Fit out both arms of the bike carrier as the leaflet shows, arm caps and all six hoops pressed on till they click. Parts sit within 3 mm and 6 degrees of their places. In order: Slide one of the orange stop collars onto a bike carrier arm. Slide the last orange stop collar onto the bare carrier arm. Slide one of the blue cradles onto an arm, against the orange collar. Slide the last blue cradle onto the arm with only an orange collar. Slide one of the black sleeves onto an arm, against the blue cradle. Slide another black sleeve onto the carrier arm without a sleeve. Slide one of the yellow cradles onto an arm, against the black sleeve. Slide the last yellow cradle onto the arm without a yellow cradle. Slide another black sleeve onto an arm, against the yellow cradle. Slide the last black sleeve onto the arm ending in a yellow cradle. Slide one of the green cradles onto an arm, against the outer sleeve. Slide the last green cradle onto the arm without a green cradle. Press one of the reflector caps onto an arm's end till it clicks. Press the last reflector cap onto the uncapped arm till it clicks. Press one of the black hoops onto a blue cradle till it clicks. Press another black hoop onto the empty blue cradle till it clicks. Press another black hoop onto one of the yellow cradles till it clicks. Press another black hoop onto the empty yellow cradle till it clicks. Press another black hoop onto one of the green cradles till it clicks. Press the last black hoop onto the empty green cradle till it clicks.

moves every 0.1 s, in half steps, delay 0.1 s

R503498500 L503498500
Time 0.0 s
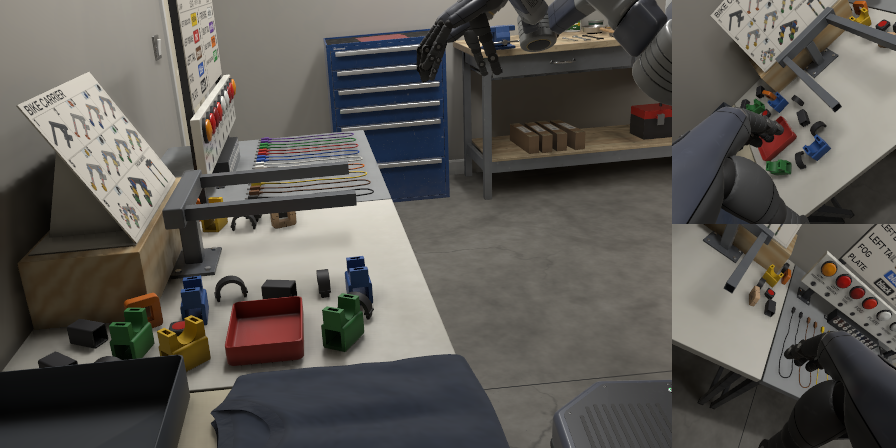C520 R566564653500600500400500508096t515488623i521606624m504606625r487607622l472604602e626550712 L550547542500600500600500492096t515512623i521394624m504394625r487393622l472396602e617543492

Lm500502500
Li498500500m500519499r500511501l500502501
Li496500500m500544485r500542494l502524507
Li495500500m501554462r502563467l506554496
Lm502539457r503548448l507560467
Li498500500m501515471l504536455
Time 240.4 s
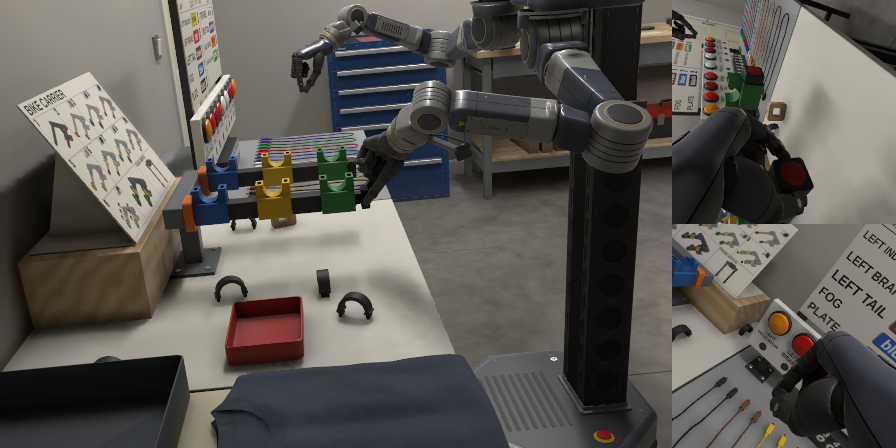C520 R473575715476595479412470464000t515541623i517552625m506544568r490541560l479540555e573564767 L508605568442581497506500400021t516479625i516432626m506455562r490457556l478458550e609576526

hold
hold
hold
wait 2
L503500503
hold
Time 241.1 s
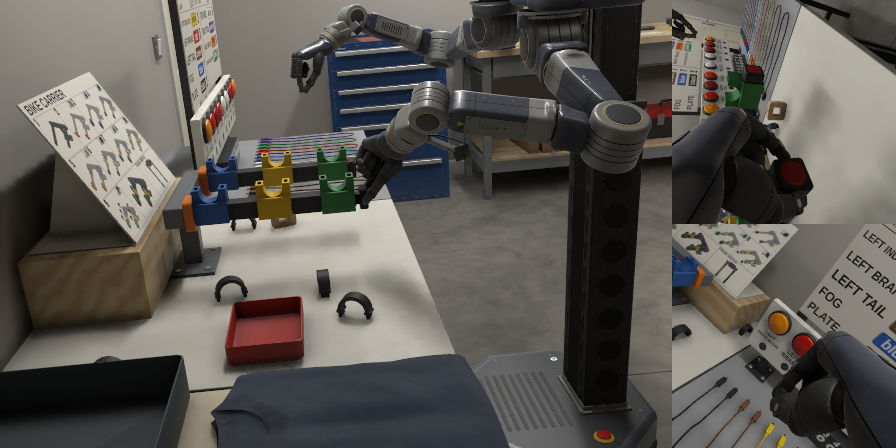C520 R473575715476595479412470464000t515541623i517552625m506544568r490541560l479540555e573564767 L508605568442581497506500400021t516479625i516432626m506455562r490457556l478458550e609576526

L501500501
hold
hold
L491500503
L482500501
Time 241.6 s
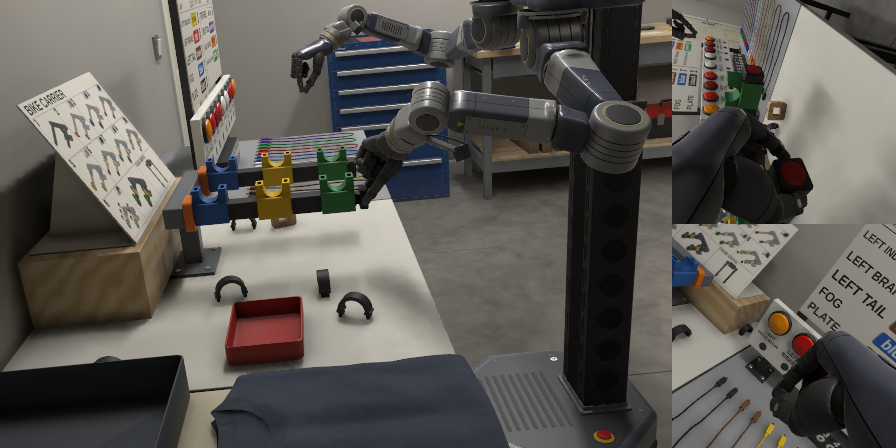C520 R473575715476595479412470464000t515541623i517552625m506544568r490541560l479540555e573564767 L508605568442581497506500400021t516479625i516432626m506455562r490457556l478458550e608576526

L482498501
L486500500
L485502498t500476494i502520494
L485502498
L486502500
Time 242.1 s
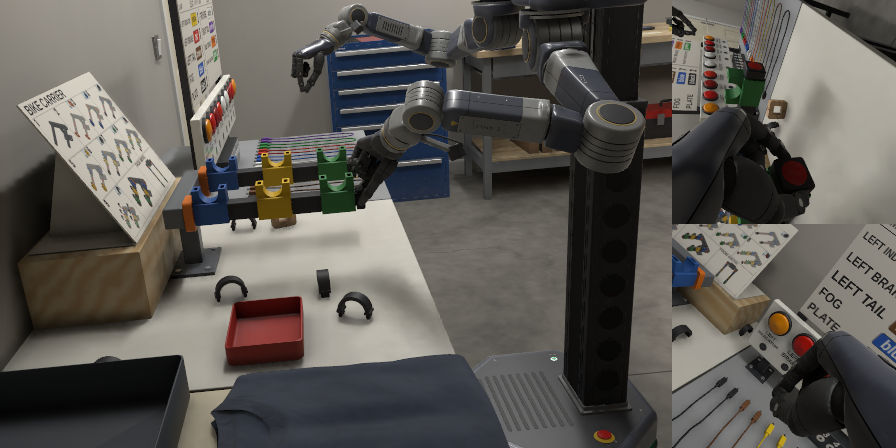C520 R474575715476595479412470464000t515541623i517552625m506544568r490541560l479540555e573564767 L506605568442581497505500400021t518480625i516433625m506455562r490457556l478458550e606575525

hold
L494502500
L500502500e508500500
L504502502t498476494e511500500
L507502502e510502502
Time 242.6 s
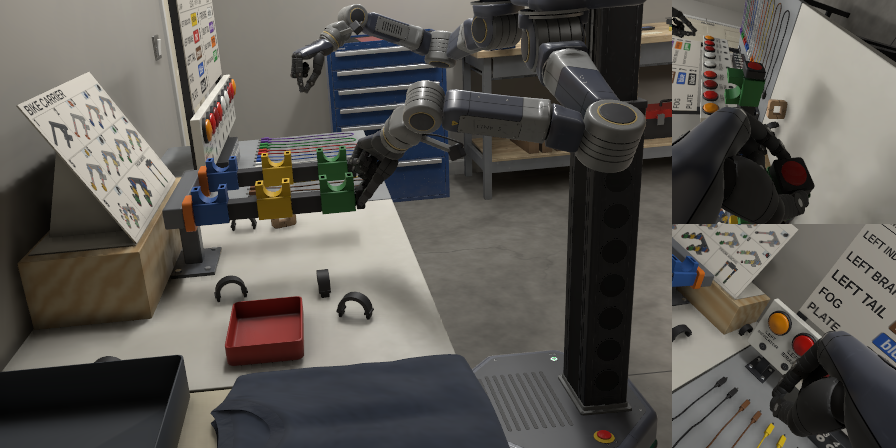C520 R473575715476595479412470464000t515541623i517552625m506544568r490541560l479540555e573564767 L506605568442581497506500400021t517479625i516432625m506455562r490457556l478458550e607575525

L507502502
hold
hold
L500500503t501482496i502516496
L497500503t501494499i501506499
Lt500501500i500499500
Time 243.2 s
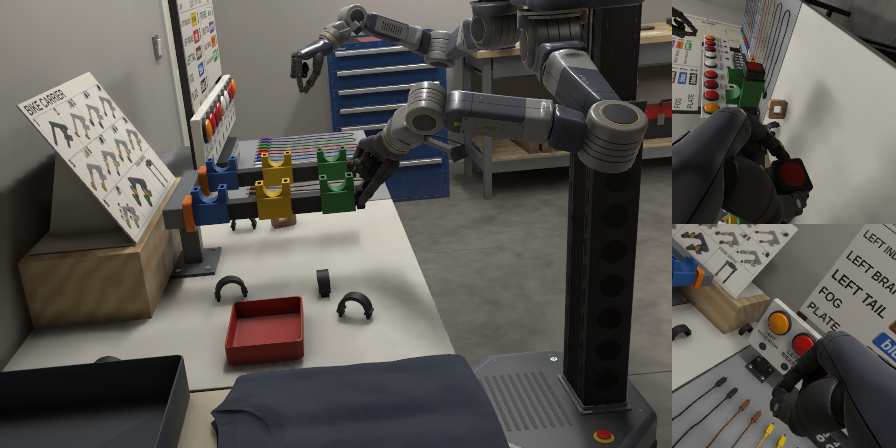C520 R473575715476595479412470464000t515541623i517552625m506544568r490541560l479540555e573564767 L506605568442581497506501400021t516480625i515432625m506455562r490457556l478458550e608575526

Lt499502500i500498500
Lt499502500i500496500
Lt500503500i500496500
Lt500509500i500489500m500501505r500502504l501502502
Lt500507500m500502507r500501504l501502505
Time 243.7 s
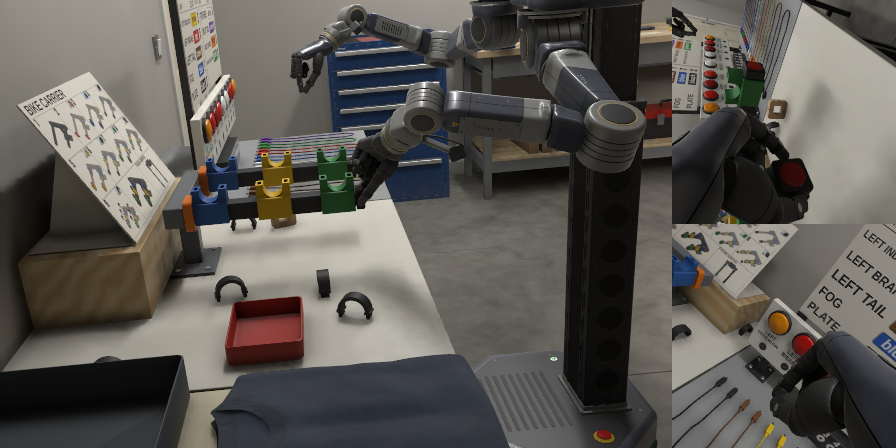C520 R473575715476595479412470464000t515541623i517552625m506544568r490541560l479540555e573564767 L506605568442581497506501400029t515484625i515427626m506455563r490457556l478458551e607576526

Lt500502500m500502507r500502507l500501504
Lm500500506l500501503
L506494500m500500505r500499503l500501504
L514484500r500500502
L528468501500500497500r500500502l500499503
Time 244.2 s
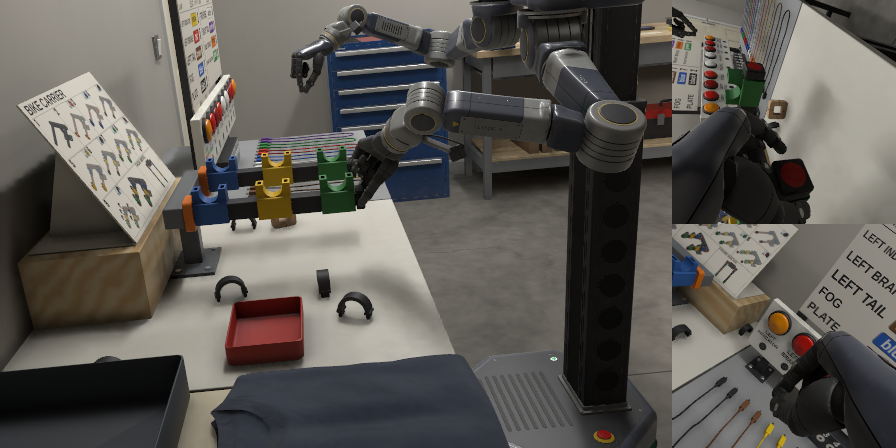C520 R473575715476595479412470464000t515541623i517552625m506544568r490541560l479540555e573564767 L507604568442581497506500400036t515488625i515419626m506457573r490459564l478461557e608575525

L545450502500500489500l501500502
L558446501502500479500e513448482
L564460492501500472500e516444482
L555478474500502467500
L532492446501502466500
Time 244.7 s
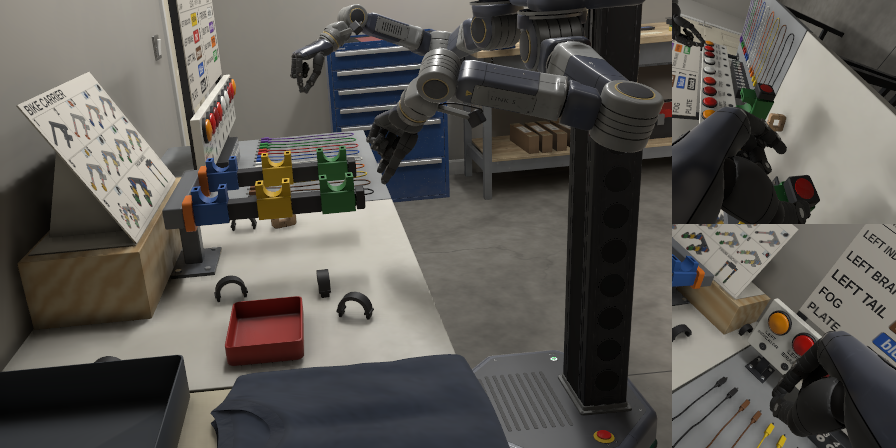C520 R473575715476595479412470464000t515541623i517552625m506544568r490541560l479540555e573564767 L521594567456590497505500400035t515488625i515419626m506457574r490459566l479461560e612563522

L512500437502500470500
L505502449502500482500e480476494
L504500469500500489500
hold
L501498499
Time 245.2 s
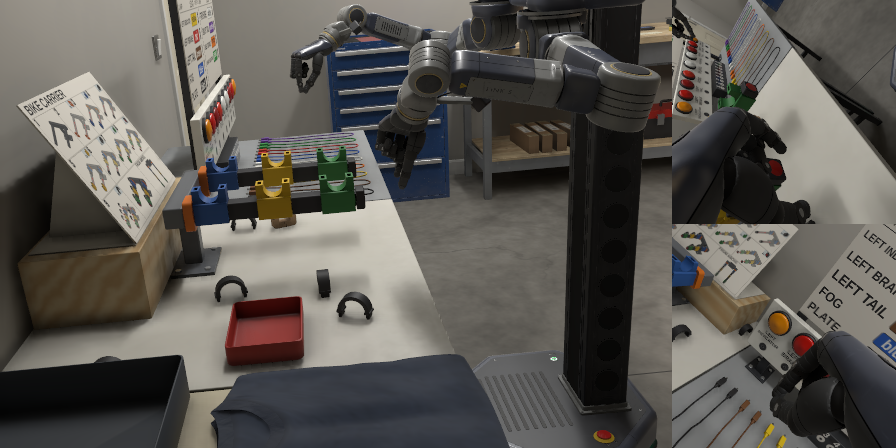C520 R473575715476595480412470464000t515541623i517552625m506544568r490541560l479540555e573564767 L524594555475597499505500400035t515488625i515419626m506457574r490459566l479461560e609558520

hold
hold
hold
L503500500
B504503500
B511510500
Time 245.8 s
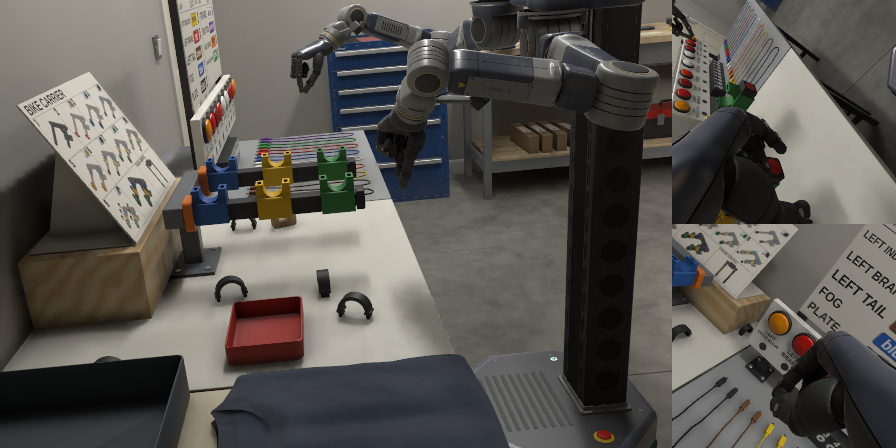C520 R473575715476595479412470464000t515541623i517552625m506544568r490541560l479540555e572564767 L524594555475597499505500400035t515488625i515419626m506457574r490459566l479461560e608558520

B520517500
B528524501
B535530501
B540535501
B545539501
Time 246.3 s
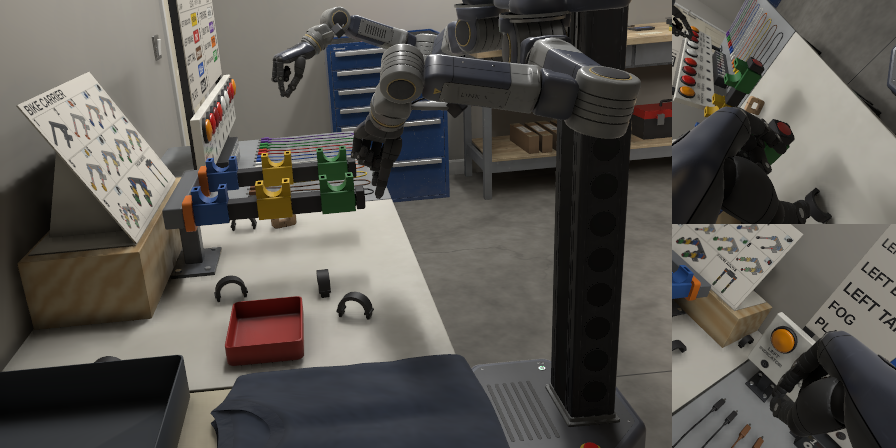C520 R457575699476595479412470463000t515541623i517552625m506544568r490541560l479540555e556564752 L508594539475597499505500400035t515488625i515419626m506457574r490459566l479461560e593558505

B548542501
B549543501
B549542502
B548541502
B545539501
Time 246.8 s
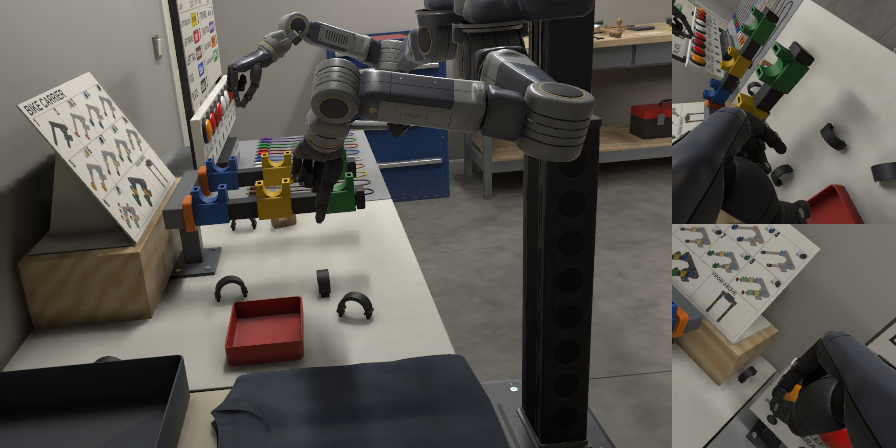C520 R431575674477595479412470463000t515541623i517552625m506544568r490541560l479540555e530564727 L483594514475597499506500400035t515488625i515419626m506457574r490459566l479461560e568558481

B540535501
B534530501
B527524501
B519517500
B511509500
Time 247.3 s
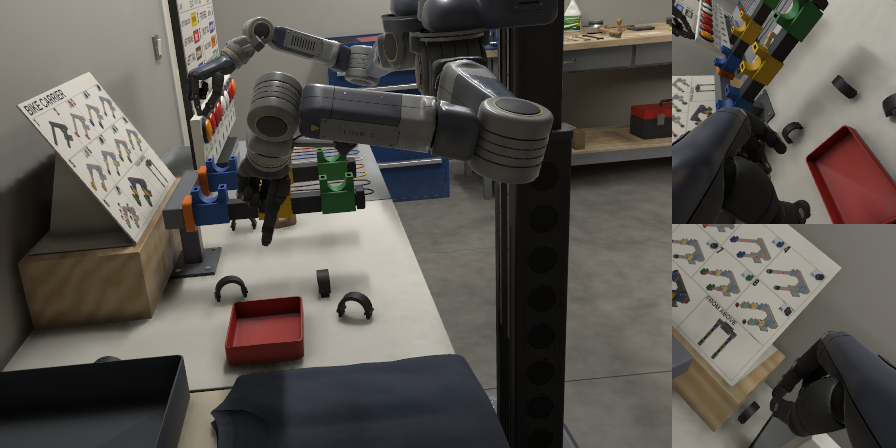C520 R414575657477595480412471463000t515541623i517552625m506544568r490541560l479540555e514564711 L467594497475597499506500400035t515488625i515419626m506457574r490459566l479461560e553558464

hold
hold
hold
hold
hold
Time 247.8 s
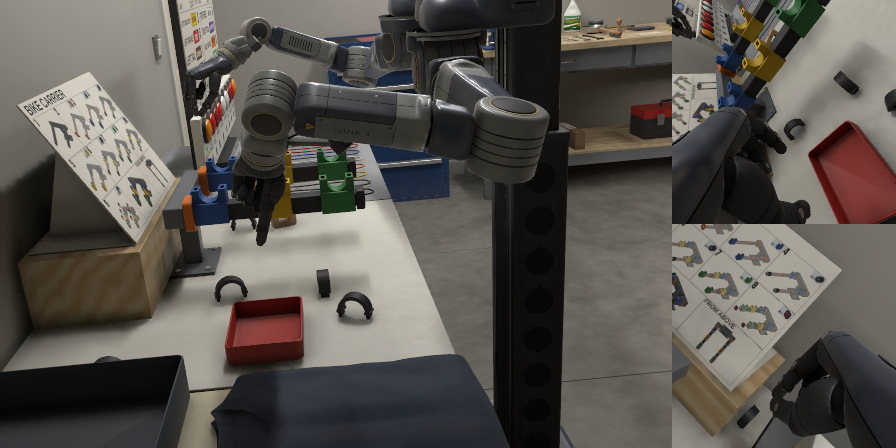C520 R414575657477595479412470463000t515541623i517552625m506544568r490541560l479540555e513564711 L467593498475597498506500400035t515488625i515419626m506457574r490459566l479461560e552558464

hold
hold
hold
R489494502500502500500
R467490506500504500500t500496501i499504501m500500501r500500501
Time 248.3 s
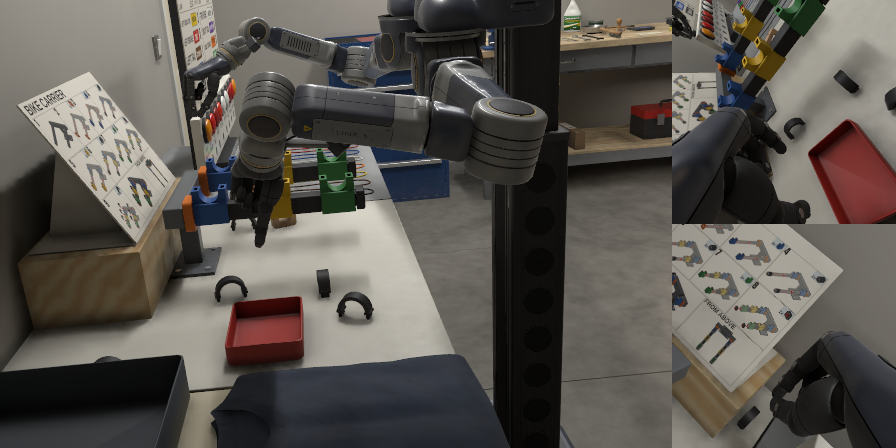C520 R413575657477595479412470463000t515541623i517552625m506544568r490541560l479540555e512563710 L467594497475597498506500400035t515488625i515419626m506457574r490459566l479461560e552558464

R439486508500508500500t500480502i498521503m500499503r500500502l500499502 L500500500
R418484508501512499500t500466501i499529501m500499505l500499504e437466477
R407490500503514500500t500470499i499528499r499500502l500499504e429464468
R404502488503516500500t500483499i499518498r499500502l500500502e425470458
R413524472503518500500m500501501r500500502l500500501
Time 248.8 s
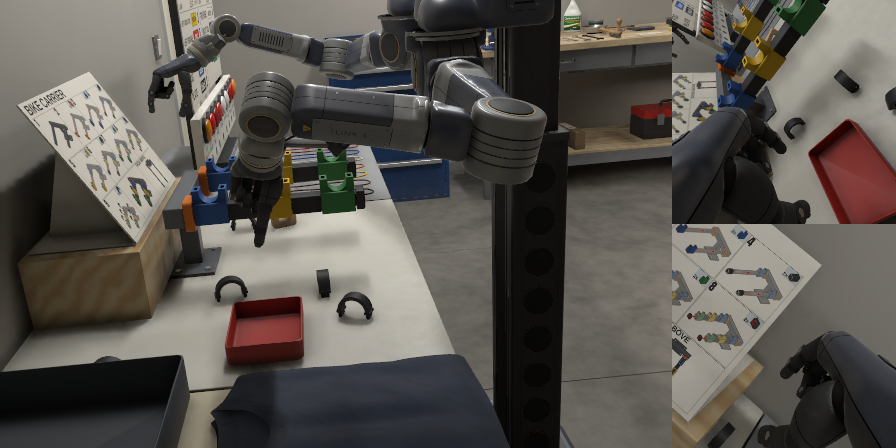C520 R390573657476596483408472473043t515507624i515586626m506543573r490541563l479539559e495556703 L466594497475597498506500400035t515488625i515419626m506457574r490459566l479461560e551558464

R426546462503518500500r500500502
R453572470501518501500
R482592487501518501500r500499501e491532484
R506602503503518500500t500501500i500499500r500499501
R517602512503518500500
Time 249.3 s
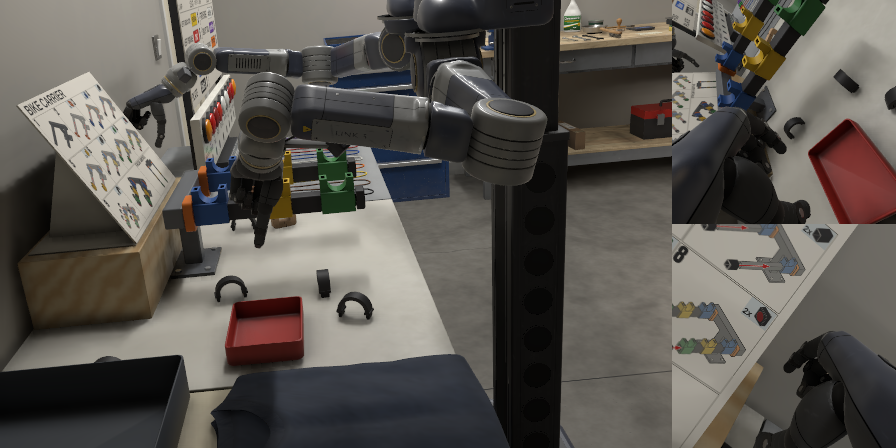C520 R379593652474596489404473488046t515505624i515589626m506544574r490540566l478539559e488562695 L466594497475597498506500400035t515488625i515419626m506457574r490459566l479461560e552558464

R521602516500518500500
R521602516500516500500e521554496
R515600510503514500500e515548489
R508592509503512500500
R503570506
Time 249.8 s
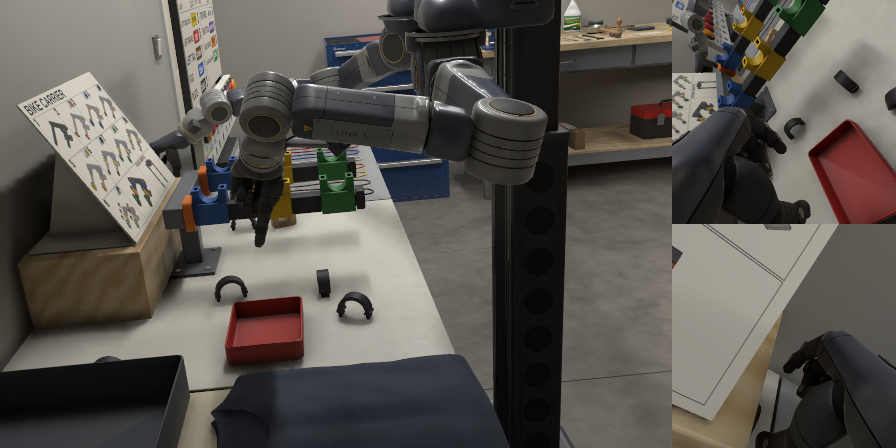C520 R383621655473596494404473501046t515505624i515588626m506544574r490540566l478539559e493576693 L466594497475597498506500400035t515488625i515419626m506457574r490459566l479461560e552558464

R499544501
R500520500
R501504501
hold
hold
hold
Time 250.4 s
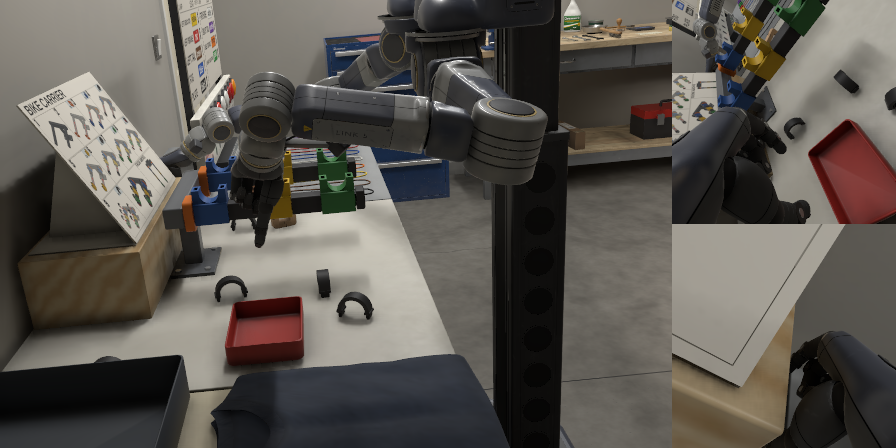C520 R382627656473596494404473502046t515505624i515588626m506544574r490540566l478539559e493579692 L466594497475597498506500400035t515488625i515419626m506457574r490459566l479461560e552558464

hold
hold
R501498501
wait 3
R500510500
R497522500
R493530498
R492532500
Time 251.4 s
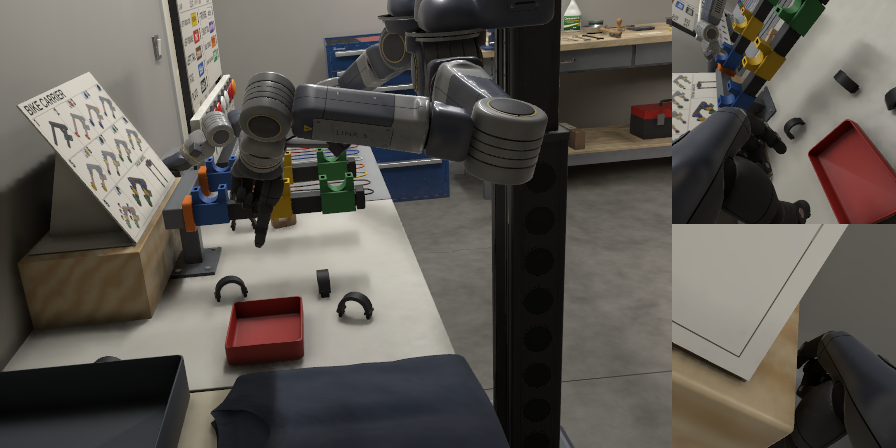C520 R381631655473596494404474502046t515505624i515588626m506544574r490540566l478539559e492581690 L466594497475597498506500400035t515488625i515419626m506457574r490459566l479461560e552558464

R493530498
R497524500
R499512499
hold
R501498501
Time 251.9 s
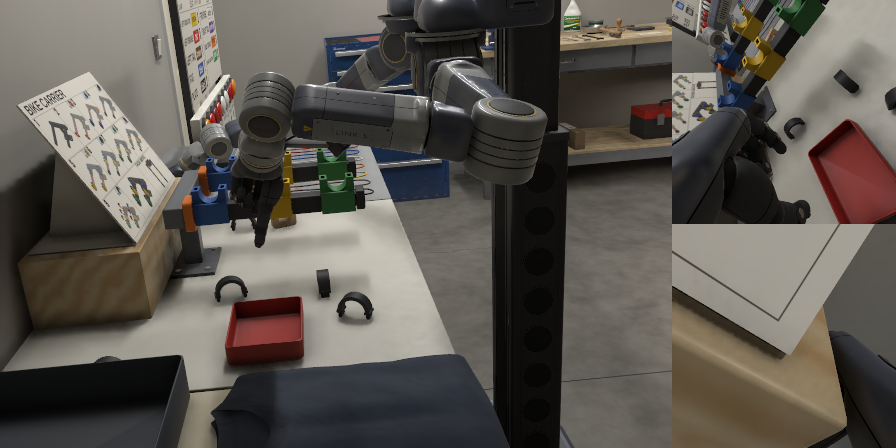C520 R380636655473596494404473501046t515505624i515588626m506544574r490540566l478539559e491583687 L466594497475597498506500400035t515488625i515419626m506457574r490459566l479461560e552558464

hold
Rt500504500i500498500
hold
Rt500504500i500497500
Rt500504500
Rt500504500i500497500
Rt500504500i500497500
Rt500503500
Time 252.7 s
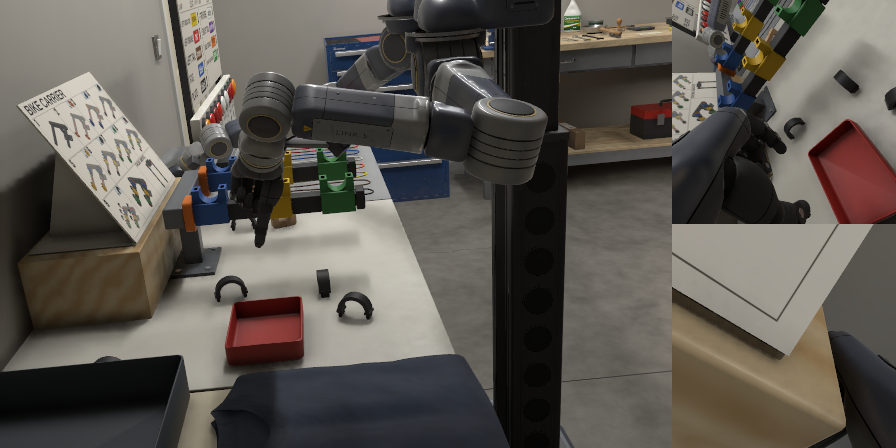C520 R380636655473596494404473502037t515512624i515584626m506544574r490540566l478539559e491583687 L466594497475597498506500400035t515488625i515419626m506457574r490459566l479461560e552558464

Rt500503500i500497500
Rt500503500i500496500
Rt500501500i500498500
Rt501508499i501492499m500500498r500500499l500500499
Rt501515498i501486498m500500497r500500497l501500497
Rt501517498i501484498m500500497
Rt501513498i501487498m500500497r500500497l501501497
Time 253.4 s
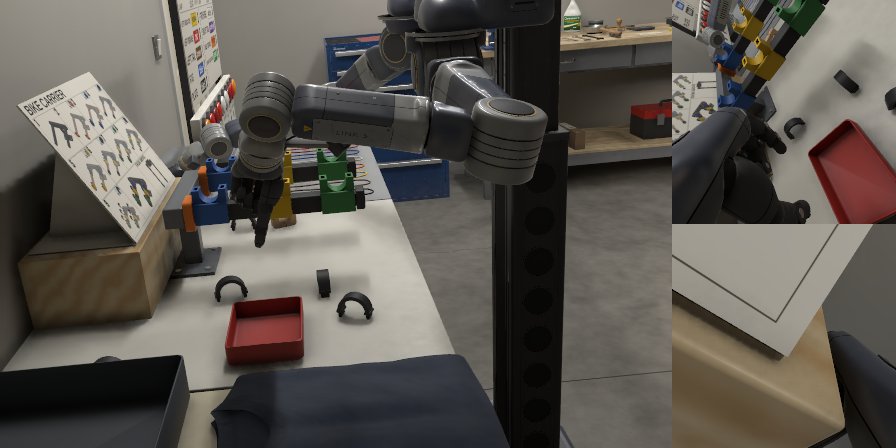C520 R380636655473596494404473502031t515516624i515580625m506544571r490540563l479539557e491582687 L466594497475597498506500400035t515488625i515419626m506457574r490459566l479461560e552558464

Rt500507499i501493499m500500497r500500497
Rm500500497r500501498l500501498
hold
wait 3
R501486501m500500501l500499501e497488506
R501464501e495478513
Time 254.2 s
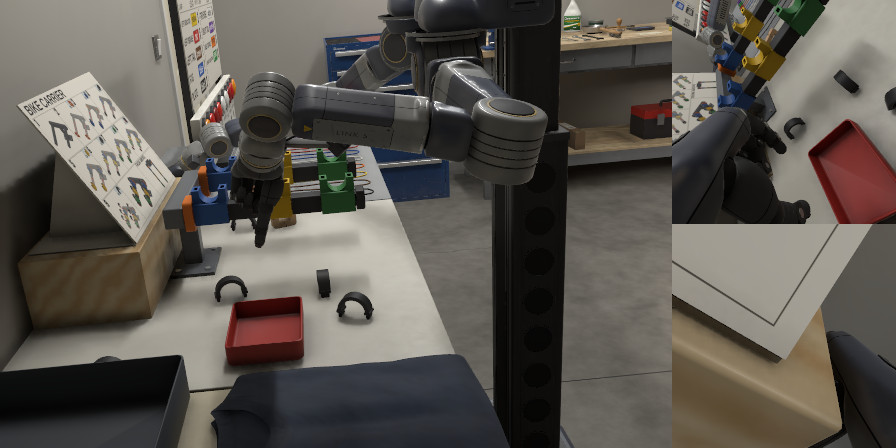C520 R380636655474596494404474502030t515517624i515580625m506544567r490541561l479541555e491581688 L466594497475597498506500400035t515488625i515419626m506457574r490459566l479461560e551558464

R504432502
R506406500
R507392502500498500500
R508390500e492444524
R508390500t501507500i500493500e492440521
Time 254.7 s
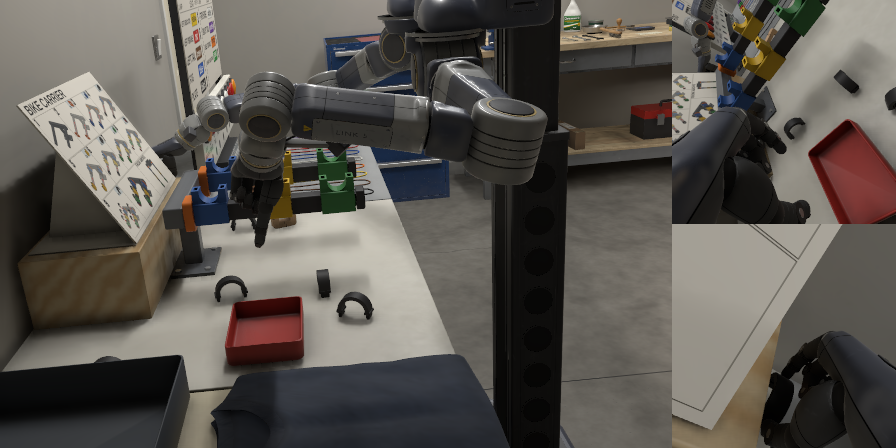C520 R381614655473596494404473501030t515517624i515579625m506544568r490541561l478540555e490571694 L466594497475597498506500400035t515488625i515419626m506457574r490459566l479461560e552558464

R508390500499498499500e492444515
R508390500e492446512
R511390500500498500500e494444511
R517390495500496500500e493444507
R522392488e497446506
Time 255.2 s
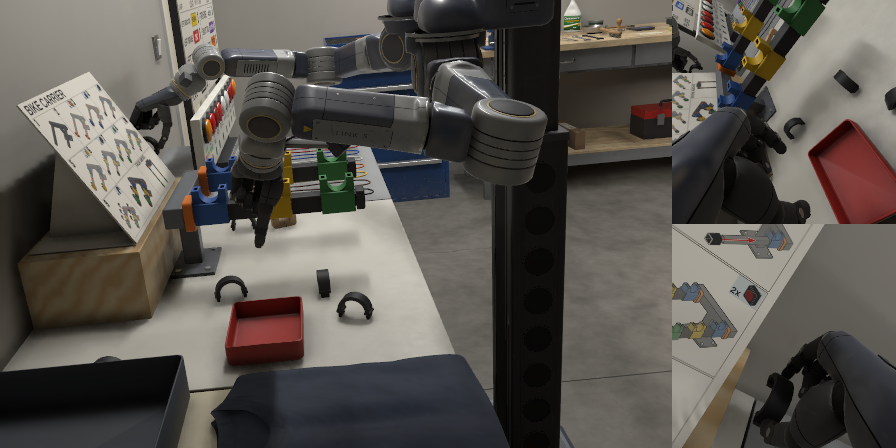C520 R383583655473596493404473499030t515517625i514579625m506544568r490541561l478540555e489555698 L466594497475597498506500400035t515488625i515419626m506457574r490459566l479461560e552558464

R533402474500498500500e498452504
R545414463500498500500e501458504
R560440447e501466504
R572470433500498500500e504478504
R580496428e504492504
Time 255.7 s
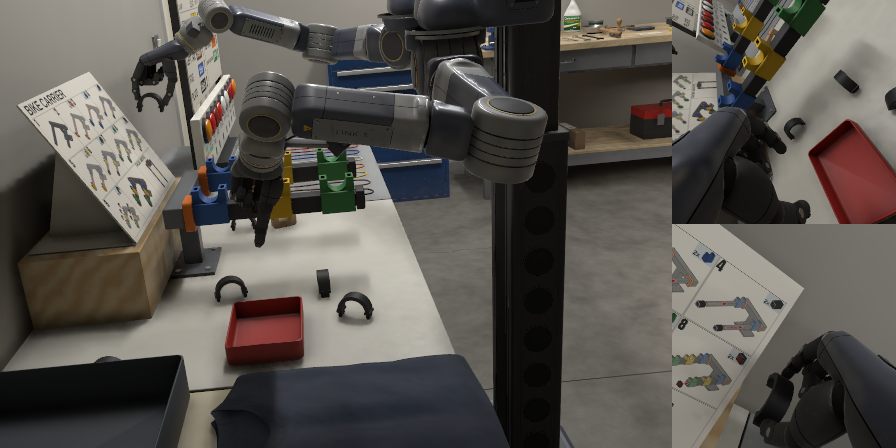C520 R395562644473596493404473497030t515517625i514579625m506544568r490541561l478540555e490545700 L466594497475597498506500400035t515488625i515419626m506457574r490459566l479461560e551559464

R583508431500498500500e503498503
R586520436e503504503 Le497498500
R588530442499498499500e501508501
R588540448499496499500e501514501 Le497500500
R584550455e501522501
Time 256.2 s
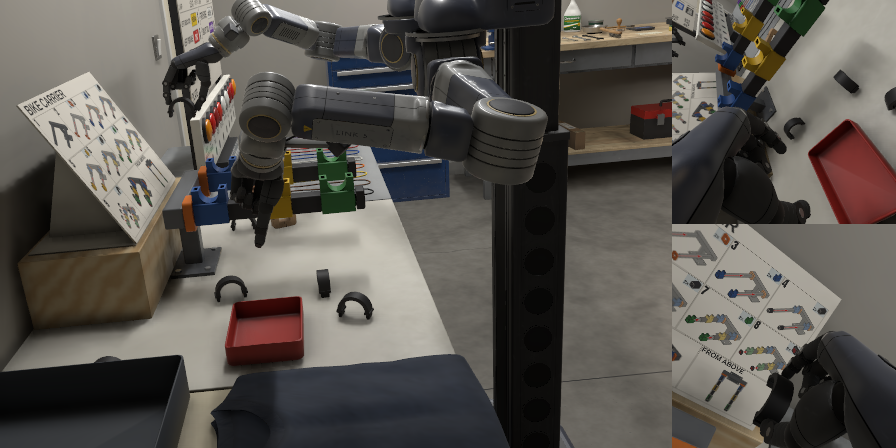C520 R418566627473596493404472496030t515517625i514579625m506544568r490541561l478540555e491546701 L466594497475597498506500400035t515488625i515419626m506457574r490459566l479461560e551558464

R569558466e497526494
R552564473e499532499
R532554484
R516540493
R506520500
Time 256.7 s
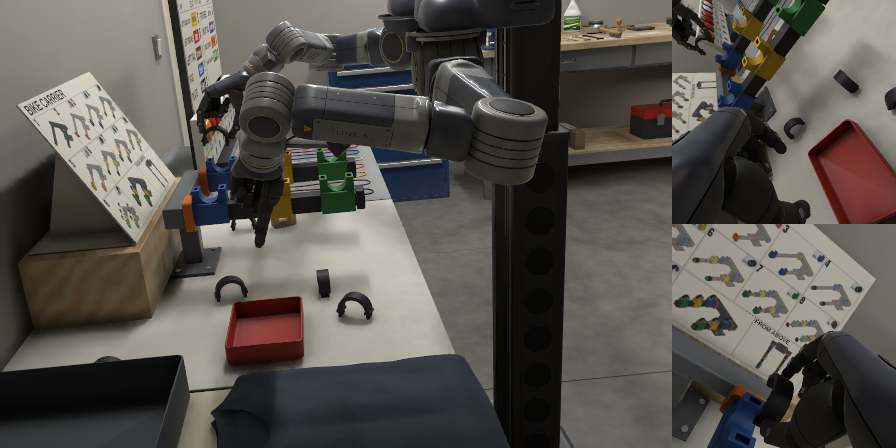C520 R432582619473596492404473495030t515517625i514579625m506544568r490541561l478540555e491554700 L466594497475597498506500400035t515488625i515419626m506457574r490459566l479461560e551558464

Rt499507499i501493500
hold
hold
R500500500500498494500
R500502500499498490500
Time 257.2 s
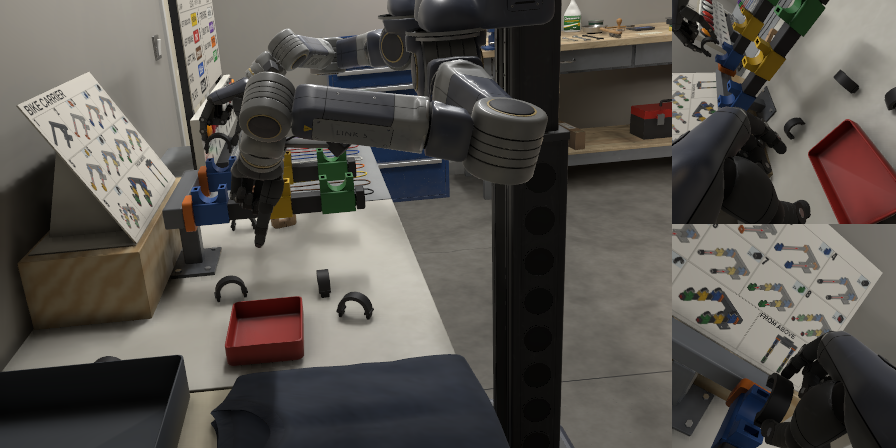C520 R432583619474596492404474495029t514517625i515579626m506544568r490541561l478540555e491554700 L466594497475597498506500400035t515488625i515419626m506457574r490459566l479461560e551558464

R500502500499498490500
R503504500497498491500
R503508500
R501510501t502507499i501492499
R501512501
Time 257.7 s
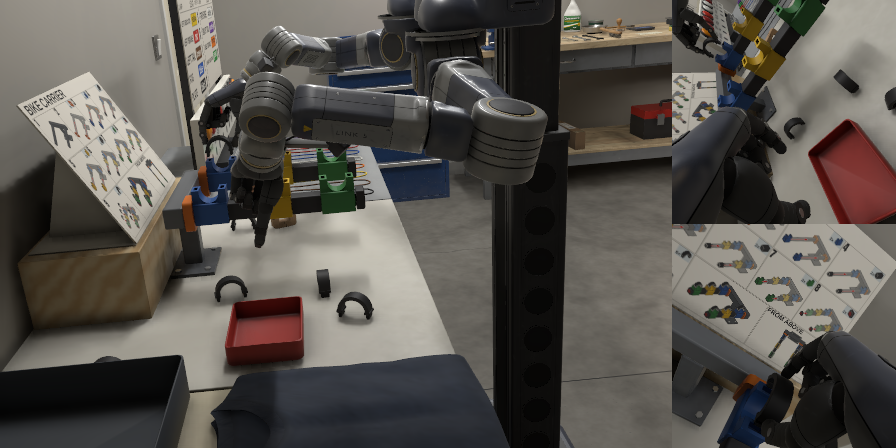C520 R432585618481598490402481493029t514517625i515579626m506544568r490541561l478540555e491555700 L466594497475597498506500400035t515488625i515419626m506457574r490459566l479461560e551558464

R503514503
R503510503
R501506501
hold
R503500500
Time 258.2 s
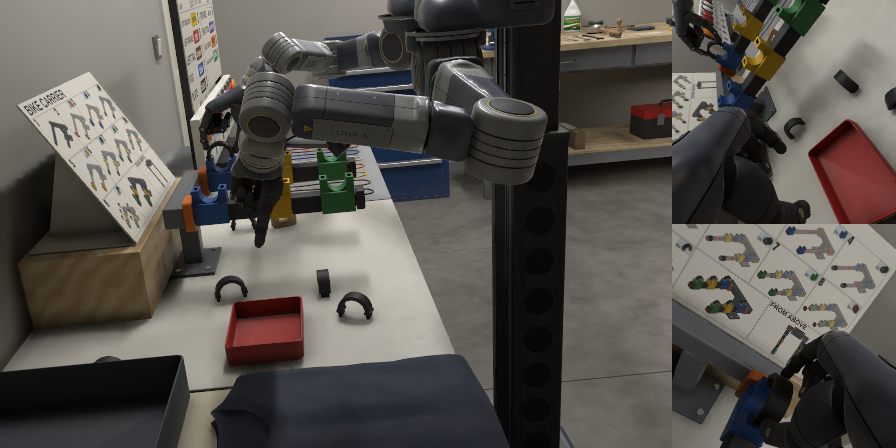C520 R432588619481598490402480493030t515517625i515579626m506544568r490541561l478540555e492557700 L466594497475597498506500400035t515488625i515419626m506457574r490459566l479461560e551558464

hold
hold
R501508501t500508499i501494499m500500501r500500501e499494499
R501516501
R503516503l501500501
